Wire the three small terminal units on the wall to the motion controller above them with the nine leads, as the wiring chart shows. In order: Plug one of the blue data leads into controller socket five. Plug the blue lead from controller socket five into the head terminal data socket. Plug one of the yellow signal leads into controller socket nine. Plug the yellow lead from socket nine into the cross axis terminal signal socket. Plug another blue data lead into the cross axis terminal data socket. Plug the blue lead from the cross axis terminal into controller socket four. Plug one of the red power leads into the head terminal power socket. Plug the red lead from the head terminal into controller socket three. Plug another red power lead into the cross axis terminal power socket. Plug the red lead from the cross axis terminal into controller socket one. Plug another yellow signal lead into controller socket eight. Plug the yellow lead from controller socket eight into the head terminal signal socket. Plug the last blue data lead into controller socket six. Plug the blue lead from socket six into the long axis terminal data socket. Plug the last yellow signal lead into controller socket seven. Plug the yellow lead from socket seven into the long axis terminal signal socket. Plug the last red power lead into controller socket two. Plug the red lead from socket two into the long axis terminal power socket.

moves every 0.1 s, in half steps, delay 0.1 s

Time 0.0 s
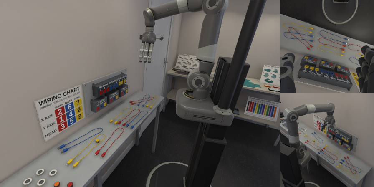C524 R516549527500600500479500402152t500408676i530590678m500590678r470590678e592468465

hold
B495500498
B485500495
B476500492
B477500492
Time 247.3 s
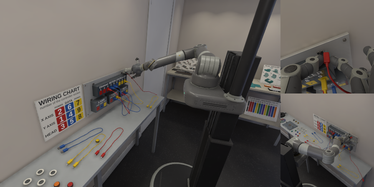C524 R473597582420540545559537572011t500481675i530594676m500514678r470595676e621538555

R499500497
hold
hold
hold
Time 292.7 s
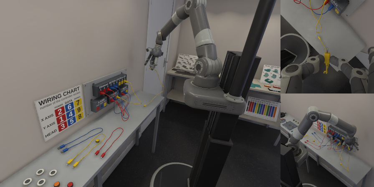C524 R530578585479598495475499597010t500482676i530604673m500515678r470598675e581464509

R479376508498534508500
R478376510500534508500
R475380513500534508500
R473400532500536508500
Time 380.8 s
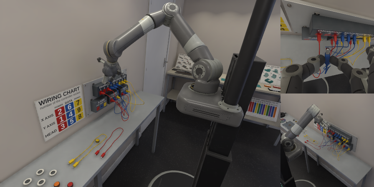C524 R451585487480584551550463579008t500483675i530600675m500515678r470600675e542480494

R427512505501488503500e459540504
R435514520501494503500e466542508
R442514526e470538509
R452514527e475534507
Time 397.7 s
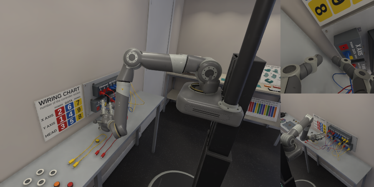C524 R439650470443532576522417551021t500477676i530625657m500521678r470620661e493538455

R495492461472500504500r500503497
R496496472479498502500r500503497
R498498487487498500500r500506494
hold
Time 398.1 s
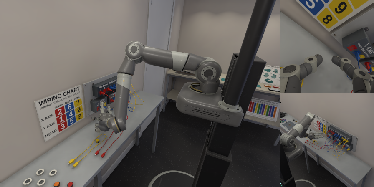C524 R437649462442545568525431568022t500477676i530625657m500521678r470618663e495531460

hold
hold
hold
R499498496497492501500
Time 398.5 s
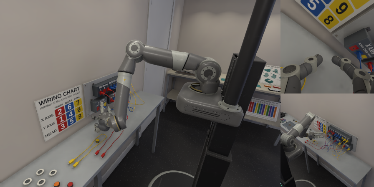C524 R437649461442548566525433570022t500477676i530625657m500521678r470619662e495530460

R497498489493484502500
R493496483489474503500e513482540
R489494480486464504500e516474543
R489494476482456503500e520462542
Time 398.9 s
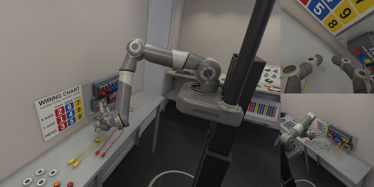C524 R436649458436549559519436574022t500477676i530625657m500521678r470619662e497528465

R489492469480452502500e525460548
R490492472479450500500r500503497e530464553
R487494473480452498500
R487494475480454496500r500503497
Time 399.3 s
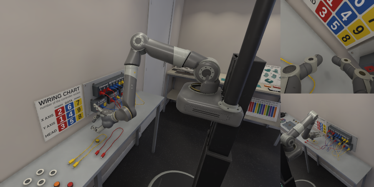C524 R433647451419554523490448585022t500477676i530625657m500521678r470619662e502520474

R487494473481454494500r500503497e537482564
R487494475481454494500e547500586
R484494476481456492500r500505496e553520598
R484494476484458491500e554532594
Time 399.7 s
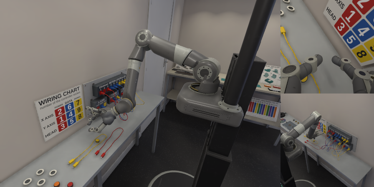C524 R430646445418557492463459583022t500477676i530625657m500521678r470616664e509517487

R485494474487460490500e554548588
R484494472489462488500r500505496
R482494469493468483500r500504496
R482496463498472479500
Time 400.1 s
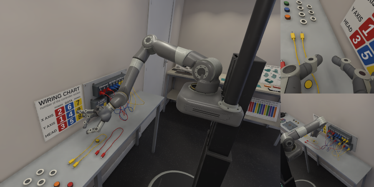C524 R426645437432561460434472570022t500477676i530625657m500521678r470621660e520525504

R480496456503474476500r500504496
R478496449513480471500e464498460
R477498438523488465500e438468416
R478500430532494466500e427458385
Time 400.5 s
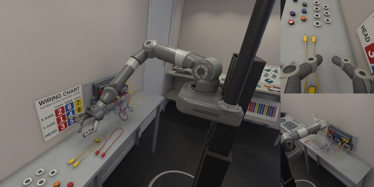C524 R423645427453574451418485555022t500477676i530625657m500521678r470621660e517530503

R480500429535500467500e429464371
R481500433537502468500e435478360
R484502438539502468500r500505496e441494352
R484504436539502470500e450516350
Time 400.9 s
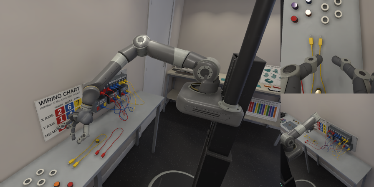C524 R419646415473591468415493551022t500477676i530625657m500521678r470621660e502524477

R486514439534502473500e462536354
R486532450528502477500r500501499e469562363
R492540466521500486500e483564400
R499538483511500493500
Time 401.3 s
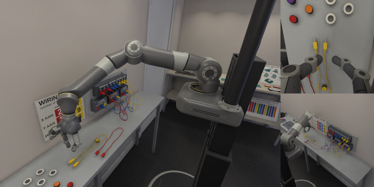C524 R416649403495600493415500552022t500477676i530625657m500521678r470625656e493532447

R499524496
hold
R500502500
hold
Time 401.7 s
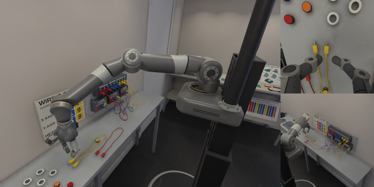C524 R415655400501600499415501552022t500477676i530625657m500521678r470625656e492539440

hold
hold
hold
R501498498
hold
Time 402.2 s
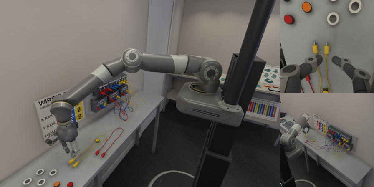C524 R415656399500600499415500552022t500477676i530625657m500521678r470625656e492539440

hold
hold
R500518500t500502500m500496499r500499501
R501534498502498501500t500505498i500497502m500491497r500496504
R501544498t500502499i500499500m500497499r500499501
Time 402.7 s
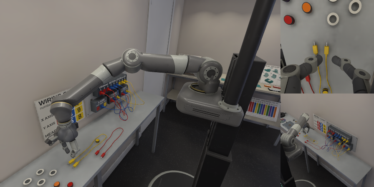C524 R415657399500600499415500552021t500477676i530625657m500521678r470625656e492540439

R501542498t500501500i500501499m500501500
R502536501r500502498
R500526500
R500520500m500501501r500501499
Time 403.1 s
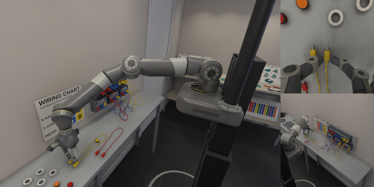C524 R415665399500600500414500551015t500479675i530624657m500518677r470624658e492547437

R500514500
R500506500
Rt500504500m500495500
hold
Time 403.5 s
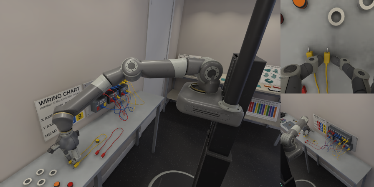C524 R415668399500600500414500551017t500479675i530625657m500519678r470625657e492549436

hold
Rt500499500m500499500
Rt500502499i500498502m500495498r500498502
Rt500505498i500494505m500491496r500494505
Rt500507497i500493506m500489495r500493506
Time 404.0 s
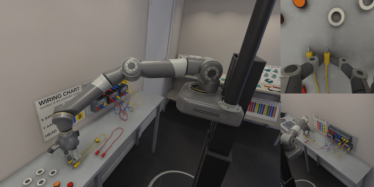C524 R415668399500600500414500551012t500480675i530625657m500516678r470624657e492549436

Rt500507498i500493506m500490496r500493506
Ri500492506r500492506
Ri500492506r500492506
R497502501i500492506r500492506
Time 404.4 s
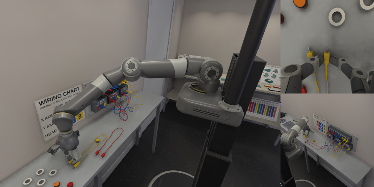C524 R415668399500600500414500551010t500481675i530615665m500515677r470615665e492549436

R499496502i500492505r500492505
R499486502i500492505r500493505
R500472500i500495503r500496502
R500466500i500495503r500496502
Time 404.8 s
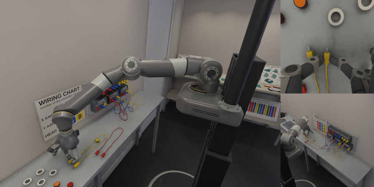C524 R415667399500600500414500551010t500481675i530606671m500515677r470607671e492548436

R500468500i500495503r500501499
R500478500
R500488500
hold
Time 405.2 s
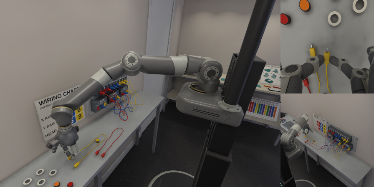C524 R415661399500600500414500551010t500481675i530601674m500515677r470602674e492542438

hold
R508484509500502500500
R516464517497502501500
R521442526497504501500e509436553
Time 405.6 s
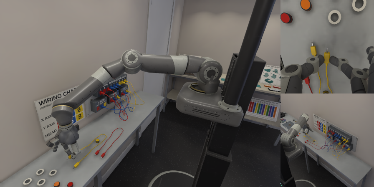C524 R416659399500600500415500552010t500481675i530601674m500515677r470603673e492540439

R529430534497504501500e513424559
R534414540496504501500
R540398546496506501500
R547386550496508501500
